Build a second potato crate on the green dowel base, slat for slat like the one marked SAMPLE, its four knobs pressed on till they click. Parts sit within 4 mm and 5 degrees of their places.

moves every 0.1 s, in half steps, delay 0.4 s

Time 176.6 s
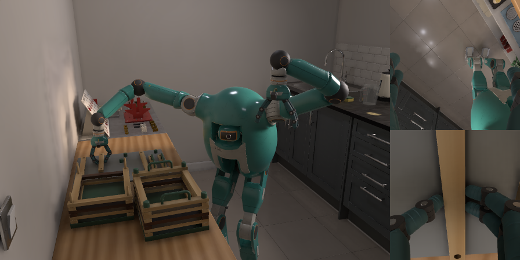C518 R370682683497600499403497476025t500478646i512520647m488520647e421592730 L579597568501600500412500547126t500575645i512426647m488426647e641573589

R500502500t500531484i500477490m500477489
R500490500t500529485
R500474500i500477490m500476489
R500456500t500528486
R500446500
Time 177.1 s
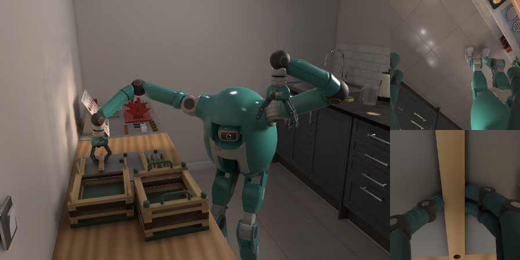C518 R370683683497600499403497476020t500480645i512518646m488517647e421592730 L579597567501600500412500547126t500575645i512426647m488426647e641573589

R500440500
R500442498
R500464500
hold
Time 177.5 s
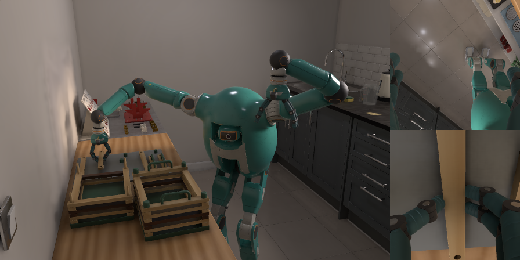C518 R370678683497600499403497476019t500481644i512518646m488517647e422589731 L579597567501600500412500547126t500575645i512426647m488426647e641573589

hold
hold
R506488476500484500500
R514476451500468500500
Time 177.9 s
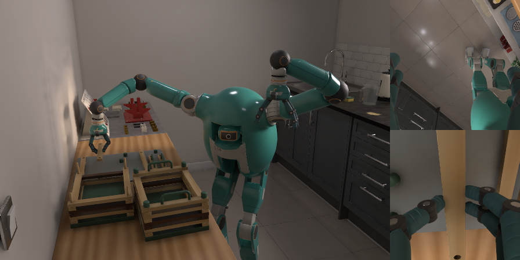C518 R370667683497600499403497476019t500481644i512518646m488517647e424584732 L579597568501600500412500547126t500575645i512426647m488426647e641573589

R519474441500464500500
R519476441500462500500
R519478441500462500500
R519478441500462500500
